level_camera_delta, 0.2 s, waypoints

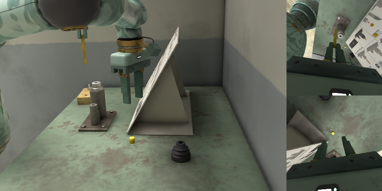R -39 252 758, -1 100 0, -55 0 -83, 44. L -208 114 1010, 0 97 -26, 100 1 4, 9. Base. Camera 400, -1 31 95, 100 5 0

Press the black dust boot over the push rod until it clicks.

R540511462499498499500 L526503467500500499491 B500500500
